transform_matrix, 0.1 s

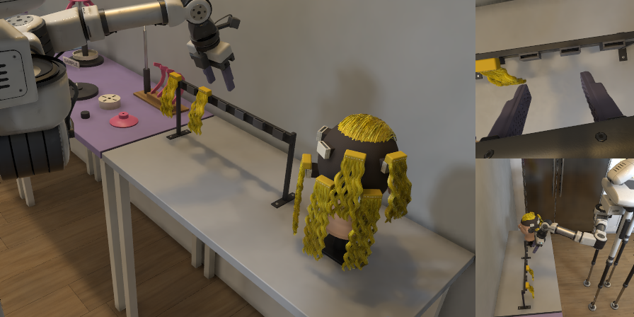R 790 262 302, 41 6 -91, 16 -99 1, 59. Base. Camera 92 -644 739, 56 66 -50, 78 -62 6
matrix: 0.897 0.160 0.413 0.790 0.148 -0.987 0.062 0.262 0.418 0.005 -0.909 0.302; gripper: 0.059
base: 0.000 0.000 0.000

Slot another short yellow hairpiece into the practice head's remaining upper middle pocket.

matrix: 0.898 0.122 0.422 0.796 0.111 -0.993 0.050 0.317 0.425 0.002 -0.905 0.292
